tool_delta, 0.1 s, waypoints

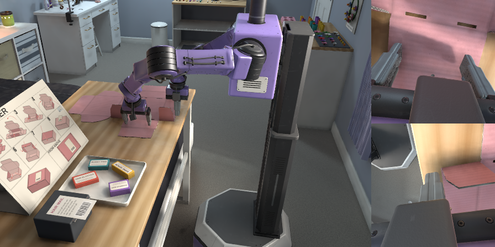R -30 699 1314, 0 100 0, -99 0 11, 0. L -204 725 1277, 4 93 37, 99 0 -11, 94. Base. Camera 750, 0 50 87, 100 -1 0

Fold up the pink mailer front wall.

R500520494500500501501 L493500517500499499500 B500500500
